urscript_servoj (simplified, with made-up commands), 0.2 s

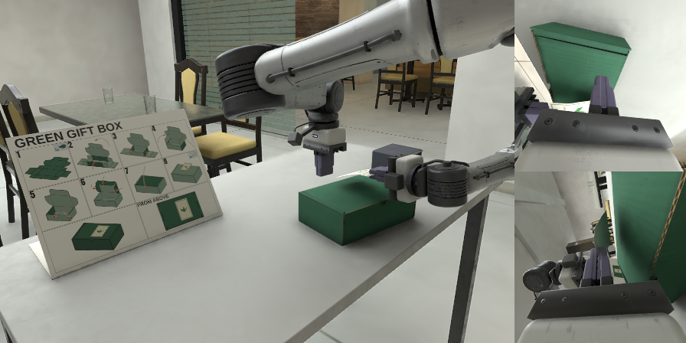R joints 36 13 -92 103 -47 -87 0, 434 54 133, 99 8 -13, -13 -1 -99, 0. L joints 70 35 -91 95 75 -81 -23, 510 154 138, -5 0 -100, 99 8 -5, 0. Torso joints 413. Base. Camera -226 707 458, 84 -43 -33, -46 -89 -3
right: servoj([0.6234, 0.2235, -1.6090, 1.7989, -0.8221, -1.5174, 0.0068])
right: rq_move(255)
left: servoj([1.2177, 0.6057, -1.5803, 1.6657, 1.3091, -1.4139, -0.4051])
left: rq_move(255)
set_torso([0.413])
set_base([0.000, 0.000, 0.0000])

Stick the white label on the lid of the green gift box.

right: servoj([0.5965, 0.2175, -1.6253, 1.7396, -0.8542, -1.4933, 0.0567])
right: rq_move(254)
left: servoj([1.2189, 0.4665, -1.5745, 1.5372, 1.3926, -1.4527, -0.4076])
set_base([0.000, 0.000, -0.0003])
